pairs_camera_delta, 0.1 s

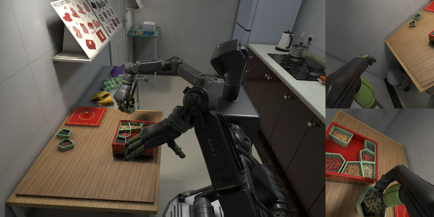R -204 5 1198, -2 80 60, -45 52 -72, 0, tips 15 40 124, 23 53 125, 6 53 125, -10 42 56, -22 42 51. L -22 137 630, -3 85 53, 100 5 -1, 96, tips 15 30 113, 21 -123 113, 4 -124 114, -12 -124 110, -29 -119 91. Base. Camera 798, 4 -84 -54

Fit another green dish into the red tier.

R: position x=+14 y=+20 z=-28 rotation rx=+0.8 ry=-15.6 rz=-10.0 thumb thumb_x=+2 thumb_y=+14 thumb_z=-6 index index_x=-2 index_y=-8 index_z=-3 middle middle_x=-1 middle_y=-7 middle_z=-3 ring ring_x=+0 ring_y=+1 ring_z=+0 little little_x=+1 little_y=-1 little_z=+0 | L: position x=+0 y=+1 z=+0 thumb thumb_x=+0 thumb_y=+0 thumb_z=+0 index index_x=+0 index_y=+0 index_z=+0 middle middle_x=+0 middle_y=+0 middle_z=+1 ring ring_x=-1 ring_y=-1 ring_z=+0 little little_x=+0 little_y=-2 little_z=-1 | base forward=+0 left=+0 turn_left=+0.0
